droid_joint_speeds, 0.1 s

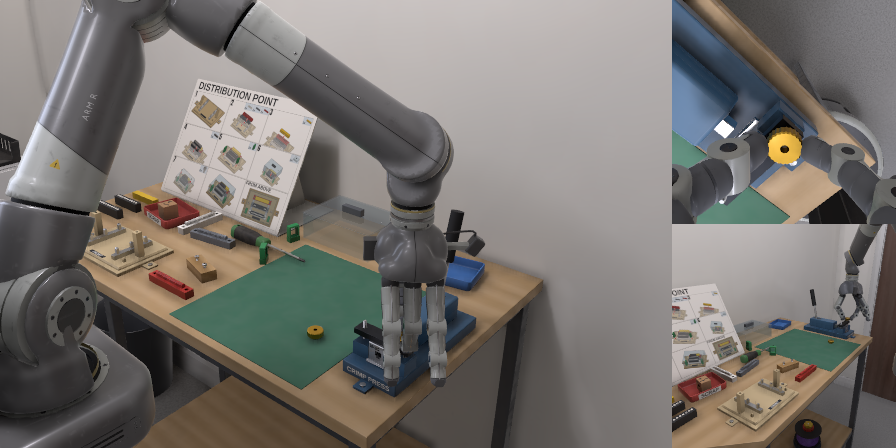R joints -19 29 -59 112 11 66 64, 483 -233 90, 0 0 -100, -71 -70 0, 22, tips 0 -24 175, 30 107 171, 0 22 178, -30 95 176. Torso joints 663. Camera -176 -710 637, 66 62 -42, 68 -73 0

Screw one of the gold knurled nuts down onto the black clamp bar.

[-0.34, 0.34, -0.55, 0.02, 0.38, 0.26, 1.67, 0.95, 0.000, 0.000, 0.000, 0.000, 0.000, 0.000, 0.000, 0.000, 0.000, 0.000, 0.000, 0.000, 0.000]
